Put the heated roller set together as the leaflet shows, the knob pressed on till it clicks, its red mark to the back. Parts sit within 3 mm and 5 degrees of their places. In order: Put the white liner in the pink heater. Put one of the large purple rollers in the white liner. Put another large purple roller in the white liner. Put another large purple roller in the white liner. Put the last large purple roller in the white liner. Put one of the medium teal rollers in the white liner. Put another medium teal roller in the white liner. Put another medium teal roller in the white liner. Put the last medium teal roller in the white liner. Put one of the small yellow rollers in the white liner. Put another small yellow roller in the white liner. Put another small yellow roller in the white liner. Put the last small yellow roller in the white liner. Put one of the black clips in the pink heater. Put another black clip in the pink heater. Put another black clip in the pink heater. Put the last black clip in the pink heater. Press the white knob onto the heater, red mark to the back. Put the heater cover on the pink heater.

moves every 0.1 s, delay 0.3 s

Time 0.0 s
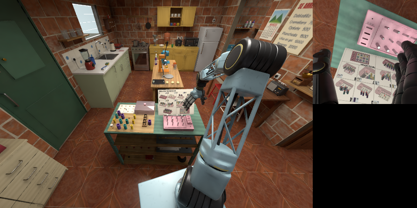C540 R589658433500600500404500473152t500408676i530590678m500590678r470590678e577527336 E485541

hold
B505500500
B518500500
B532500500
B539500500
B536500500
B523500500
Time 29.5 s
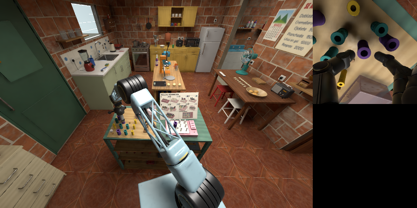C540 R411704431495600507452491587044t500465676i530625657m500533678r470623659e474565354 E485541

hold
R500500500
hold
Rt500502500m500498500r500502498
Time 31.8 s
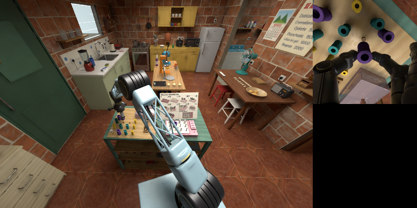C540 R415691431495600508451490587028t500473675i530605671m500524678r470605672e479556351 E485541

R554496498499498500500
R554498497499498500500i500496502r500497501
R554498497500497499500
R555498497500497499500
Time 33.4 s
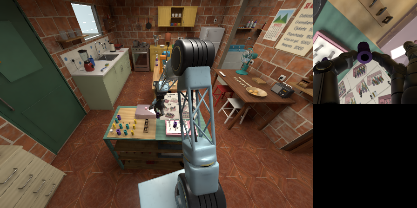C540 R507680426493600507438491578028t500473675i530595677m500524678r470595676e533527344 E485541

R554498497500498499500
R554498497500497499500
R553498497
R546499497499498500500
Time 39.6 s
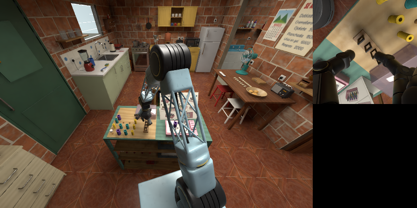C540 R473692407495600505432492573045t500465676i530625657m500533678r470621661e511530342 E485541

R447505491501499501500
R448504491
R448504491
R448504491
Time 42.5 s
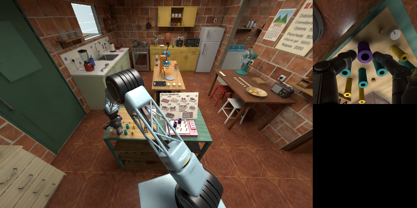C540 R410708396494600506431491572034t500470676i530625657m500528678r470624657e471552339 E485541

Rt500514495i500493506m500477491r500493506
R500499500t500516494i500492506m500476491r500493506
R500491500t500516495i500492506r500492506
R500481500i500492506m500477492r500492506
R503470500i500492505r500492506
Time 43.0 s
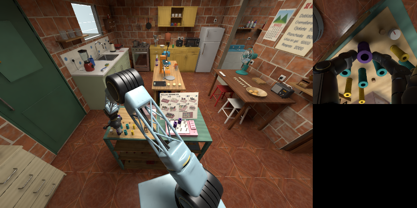C540 R410708396494600506431491572030t500471675i530620660m500525677r470621660e471552339 E485541

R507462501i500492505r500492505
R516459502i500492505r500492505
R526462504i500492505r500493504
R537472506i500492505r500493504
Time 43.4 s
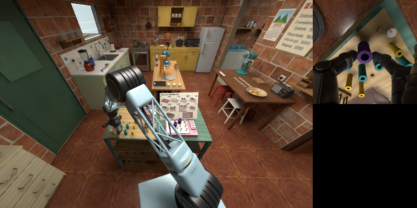C540 R411700396494600506431491572030t500472675i530611668m500525677r470612667e474548337 E485541

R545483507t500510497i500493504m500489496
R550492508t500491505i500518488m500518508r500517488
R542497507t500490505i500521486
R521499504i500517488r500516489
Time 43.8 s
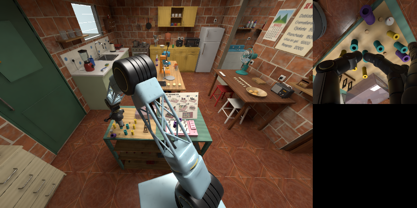C540 R421684397493600507431491572000t500484671i530601673m500505670r470603673e485536333 E485541

Ri500512491r500511491
Rt500498500m500502500
hold
hold
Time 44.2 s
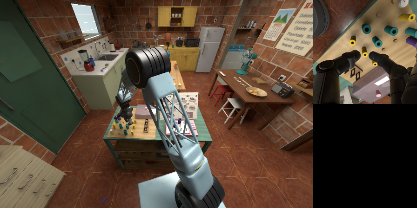C540 R437682400493600506431491572021t500477676i530618663m500521678r470618662e494531333 E485541

hold
hold
hold
hold
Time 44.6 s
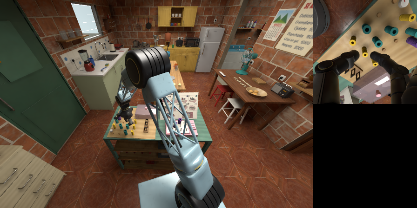C540 R437682400494600506431491572024t500475676i530624657m500523678r470625657e494531333 E485541

hold
hold
hold
hold
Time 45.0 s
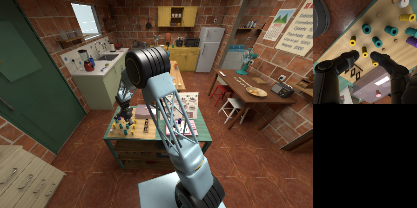C540 R437682400494600506431491572024t500475676i530625657m500523678r470625657e494531333 E485541

hold
hold
hold
hold
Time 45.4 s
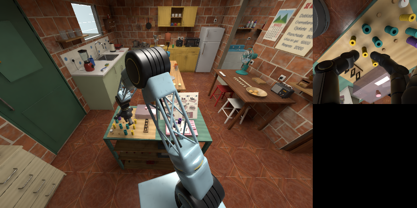C540 R437682400494600506431491572024t500475676i530625657m500523678r470625657e494531333 E485541

hold
hold
hold
R500499497500503500500t500497500m500503500
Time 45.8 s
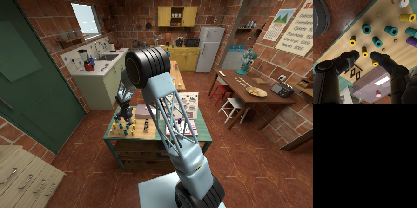C540 R437682400494600506431491572024t500475676i530625657m500523678r470625657e494531333 E485541

R501499494499506501500t500494500m500506500
R501498491499510501500t500491500m500509500
R501498489498513501500t500492500
R500498486498515501500m500505500
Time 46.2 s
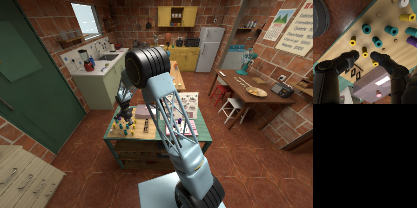C540 R437682400494600506432491573025t500475676i530625657m500523678r470625657e494531333 E485541

R500497485498517501500
R501497485498518501500
R500497485498517501500
R501497485498517501500
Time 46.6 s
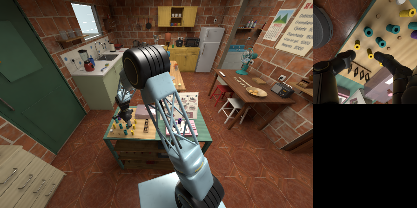C540 R437681395493600505447492585042t500466676i530625657m500532678r470625657e494529329 E485541

R501497484498517501500
R500497484498517502500
R500498485498517502500
R501497486498517502500
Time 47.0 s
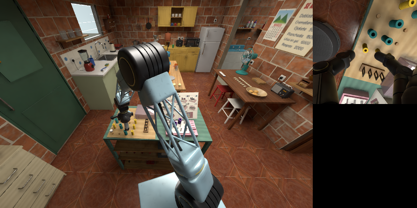C540 R438680388493600504472494596045t500465676i530625657m500533678r470625657e493527324 E485541

R501497485498518502500
R501497484499518502500
R501498484499517502500
R500497485499517502500
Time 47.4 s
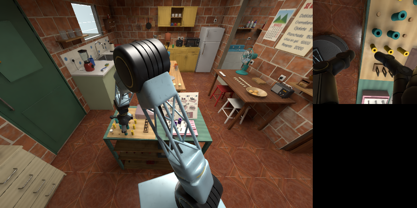C540 R438679382491600504499496600045t500465676i530625657m500533678r470625657e492524318 E485541

R501497486499516502500
R500497487500514502500
R501499489500511501500
R500499492499509501500
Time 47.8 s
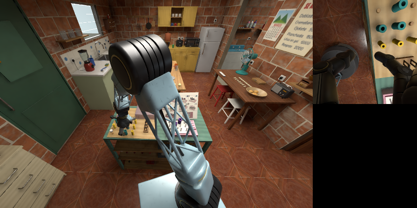C540 R438678375489599505526498596045t500465676i530625657m500533678r470625657e492521312 E485541

R500501495500507501500
R501505496500505500500
R500508496500504500500
R500506498
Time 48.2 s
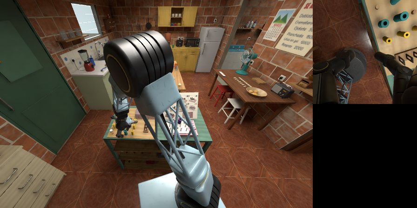C540 R438677370488599506544500590045t500465676i530625657m500533678r470625657e493520307 E485541

hold
hold
R500500500
E501500
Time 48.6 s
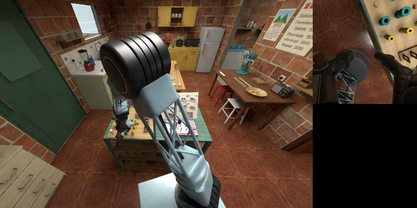C540 R438680369488599507549500587045t500465676i530625657m500533678r470625657e491520307 E485541

E510502
E527504
E551508
E576511
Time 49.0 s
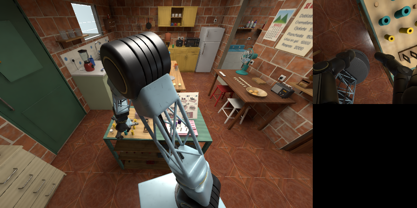C540 R438680369488599507549500587045t500465676i530625657m500533678r470625657e491520307 E485541

E600515
E622518
E641522
E656524
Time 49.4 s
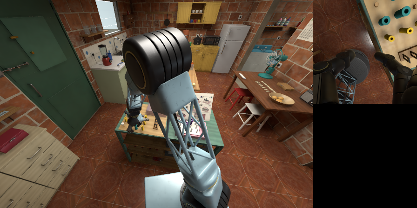C542 R465679378489599509564500577045t500465676i530625657m500533678r470625657e505520308 E495542

E668526
E676526
E679527
E678527
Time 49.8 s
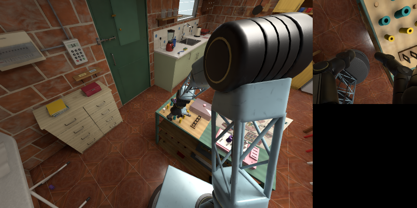C547 R553677375496599514596500529045t500465676i530625657m500533678r470625657e548518294 E528547

E673526
E663525
E650523
E633520
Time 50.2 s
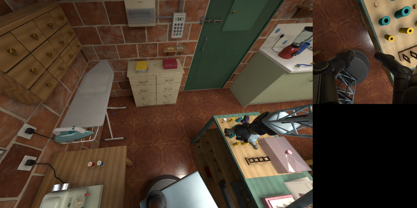C554 R640675300507599512589500454045t500465676i530625657m500533678r470625657e580516245 E573554

E612517
E589513
E563509
E537505
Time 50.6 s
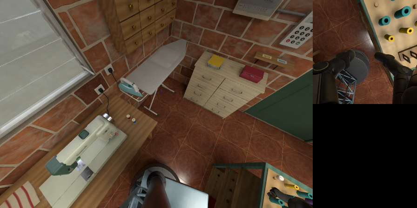C560 R652673199513599505540500408045t500465676i530625657m500533678r470625657e571514195 E612560

hold
hold
hold
hold
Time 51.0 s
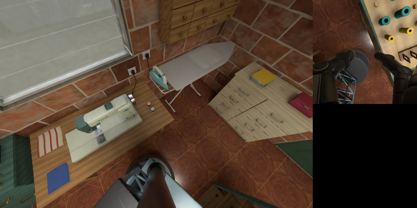C563 R633672154514599501508500400045t500465676i530625657m500533678r470625657e555513175 E630563

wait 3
E492499
E475497
E451493
E426489
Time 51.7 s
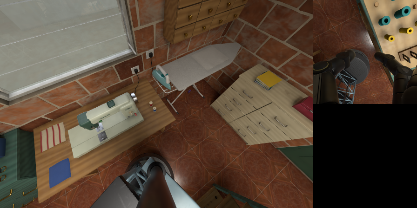C563 R631672151514599501506500400045t500465676i530625657m500533678r470625657e554513174 E632563

E402485
E380482
E361479
E345476
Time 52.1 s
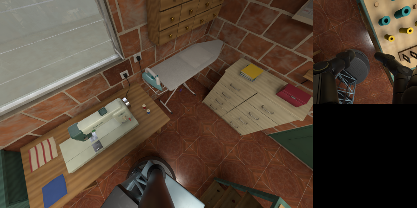C561 R644673174514599503523500403045t500465676i530625657m500533678r470625657e563513184 E622562

E333474
E325473
E321473
E322473
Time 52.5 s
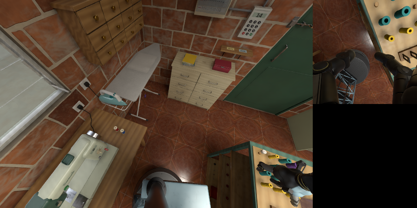C556 R654674259510599510572500431045t500465676i530625657m500533678r470625657e581515223 E589557

E327473
E336475
E349477
E366479
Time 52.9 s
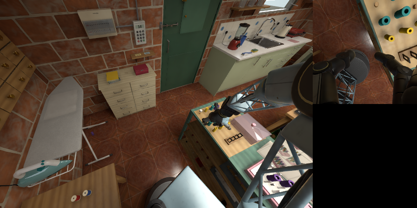C550 R592676355500599514600500501045t500465676i530625657m500533678r470625657e565517279 E545550

E386482
E408486
E433490
E460494
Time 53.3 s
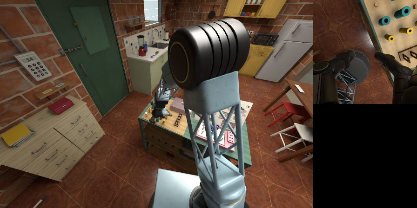C544 R492678383491599511577500564045t500465676i530625657m500533678r470625657e520519306 E505544

hold
hold
hold
hold
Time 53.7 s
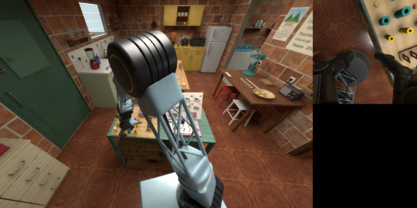C541 R442680370488599507551500586045t500465676i530625657m500533678r470625657e493520307 E486541

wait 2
R503500500500497500500t500499500m500501500
R507499500500494500500t500498500m500502500
R511498501499490500500
R514498501499486499500t500498500
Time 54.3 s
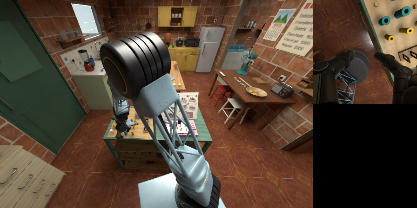C540 R438680369488599507549500587045t500465676i530625657m500533678r470625657e491520307 E485541

R516498502500484499500m500501500
R518498502500483499500
R518498502499483499500
R518498501499482499500
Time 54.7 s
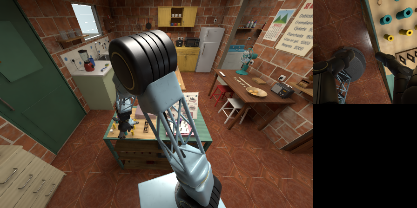C540 R442679369487599505535500594048t500463676i530625657m500535678r470625657e495519309 E485541

R518498501500482498500
R519498501500483498500
R518498502500483499500
R518498503500483499500
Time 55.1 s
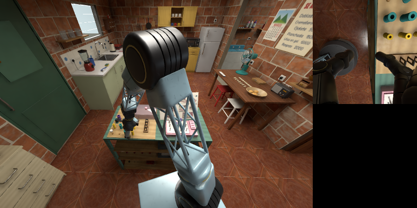C540 R450678369488599501509500600049t500463676i530625657m500535678r470625657e502518313 E485541

R518497502500483499500
R518497501500482498500
R518498501500482498500
R518499501500483499500
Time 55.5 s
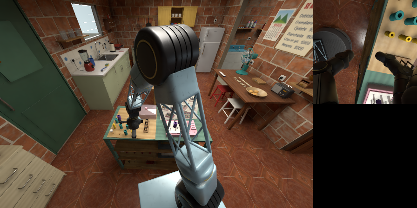C540 R458677370490599499482499598049t500463676i530625657m500535678r470625657e507517315 E485541

R518498502500483499500
R518497502500483499500
R518498501501483499500
R518498501501482499500
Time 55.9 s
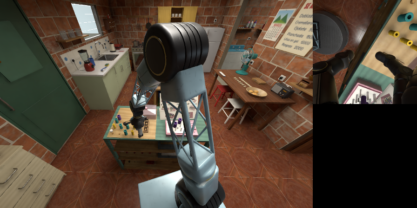C540 R466676371492600497456500590049t500463676i530625657m500535678r470625657e513515316 E485541

R518498501501482498500
R518498502501483498500
R517498501500483499500
R518497501500483499500
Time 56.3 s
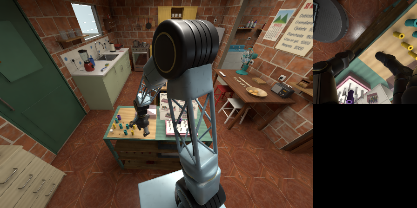C540 R474675371494600496433499575049t500463676i530625657m500535678r470625657e518514316 E485541

R518498502501483499500
R518498501501482499500
R518498501501482499500
R518498502501483500500
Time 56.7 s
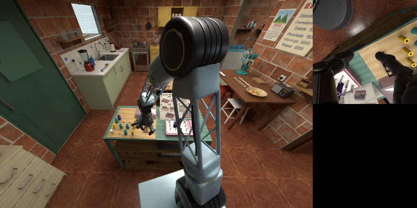C540 R482674372497600496416500554049t500463676i530625657m500535678r470625657e522513316 E485541

R518498501501483500500
R518498501501483499500
R518497501501483499500
R517497501501483500500
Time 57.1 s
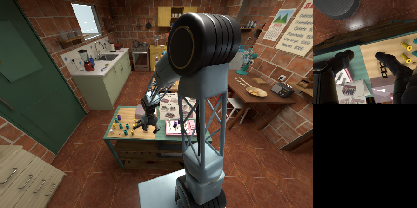C540 R490674373498600497404499529049t500463676i530625657m500535678r470625657e527512315 E485541

R516498501501484500500
R514499501501487499500
R511500501501490499500
R508501500501492500500
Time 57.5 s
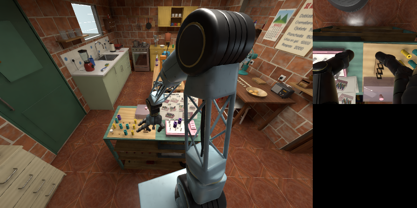C540 R498673373499600498400499503049t500463676i530625657m500535678r470625657e531511313 E485541

R506505500500494500500
R504508501500496500500
R502507501
hold
